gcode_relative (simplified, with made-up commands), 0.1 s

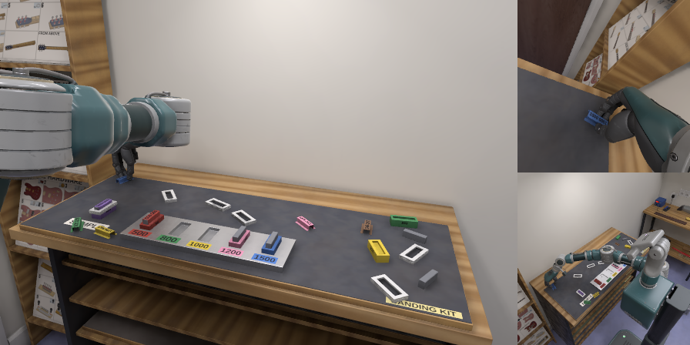R 650 176 32, 0 0 -100, 31 95 0, 11, tips 15 33 125, 24 59 126, 6 59 125, -10 40 63, -21 39 57. Base. Camera -243 -544 456, 89 30 -36, 32 -95 1

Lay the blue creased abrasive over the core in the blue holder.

G91 G1 X-0.1 Y-1.8 Z14.0 A0.0 B0.0 C0.0 S0.0
M100 (index) -0.2 -1.0 -0.5
M100 (ring) 0.0 -0.1 -1.3
M100 (little) 0.7 1.1 -1.4
